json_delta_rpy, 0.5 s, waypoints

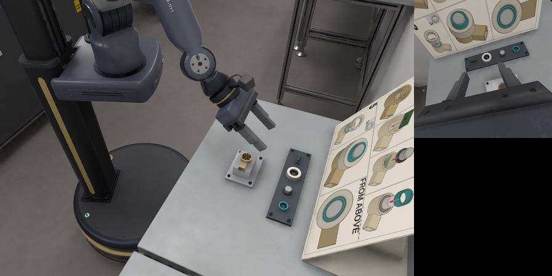R 489 -328 104, 70 -25 -66, -34 -94 0, 65. Camera 392 -854 633, -5 69 -72, 100 6 -1

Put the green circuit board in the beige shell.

{"arm": {"position": {"x": 94.7, "y": 6.8, "z": -55.7}, "rotation": {"roll": 1.9, "pitch": 5.6, "yaw": -0.7}, "grip": 0.31}}
